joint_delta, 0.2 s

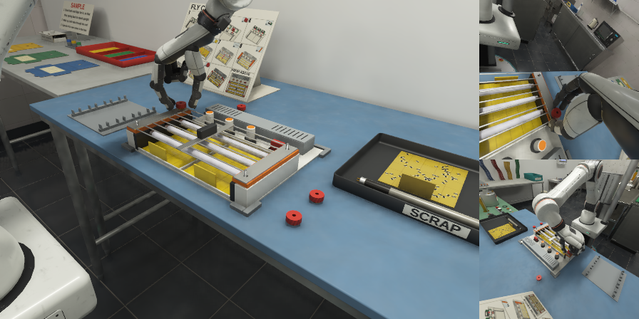R joints -7 36 74 -7 112 -165, 596 165 81, 1 0 -100, -65 76 0, 35, tips 21 38 177, 34 94 178, 9 95 178, -14 58 93, -30 56 85. Torso joints 416. Base. Camera 77 -470 380, 66 55 -50, 65 -76 1

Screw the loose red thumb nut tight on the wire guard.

R500503495496505504501t500500500i499501500m500501500r500500500l500500500 B500500500
